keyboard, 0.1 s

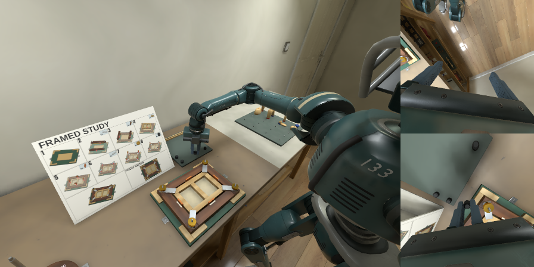R 12 546 637, 0 100 1, 100 0 -7, 15. L 134 376 10, 0 100 0, 3 0 -100, 110. Base. Camera 1432, 4 57 82, 100 -6 0

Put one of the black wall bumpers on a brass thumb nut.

R> d10 r4 s8 q2 x9
